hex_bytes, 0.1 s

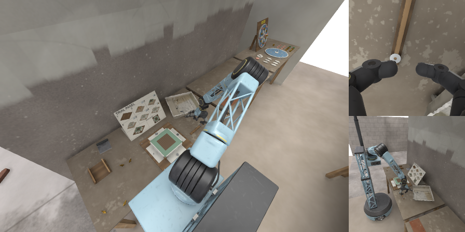R 231 1008 779, -5 100 3, -82 -6 57, 27, tips 0 -26 158, 30 124 157, 0 24 160, -30 124 157. Base. Head -43 50. Camera 1081, 0 77 64, 100 0 0

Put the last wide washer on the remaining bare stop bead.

7BF7AA855800800800D25800800800800800800800800800800800800800800800800800
